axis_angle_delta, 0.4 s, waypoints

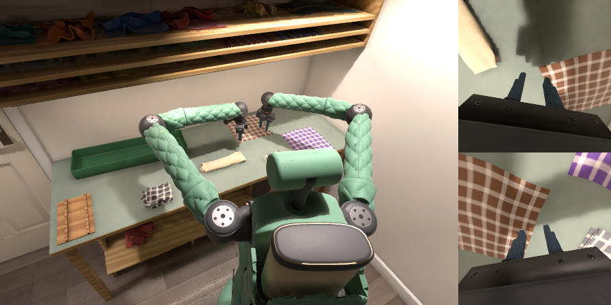R 883 -37 76, 0 0 -100, -59 -81 0, 36. L 784 123 76, 9 -8 -99, 99 -9 9, 36. Base. Camera -417 268 1045, 73 -5 -68, -3 -100 4

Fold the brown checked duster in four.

right position: 11.2 2.3 -2.7; rotation: 0.00 0.00 -1.00 26.1
left position: 15.5 -1.1 -2.7; rotation: 0.11 0.21 0.97 25.6
base: 0.0 0.0 0.0
